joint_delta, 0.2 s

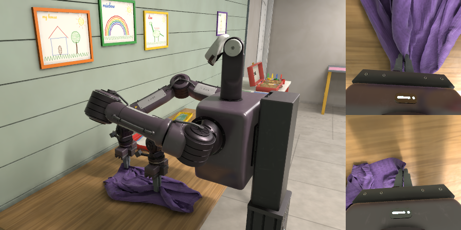R joints 104 1 -128 68 -64 16 -23, 586 -61 824, 12 -14 -98, 0 -99 14, 3. L joints 109 16 -118 122 -60 4 12, 338 36 829, 0 -2 -100, 0 -100 2, 5. Torso joints 660. Base. Camera -254 885 1486, 49 -81 -31, -85 -52 0

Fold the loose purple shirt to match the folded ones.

R500467493483480496509497 L498499505500503497503495 B500500500
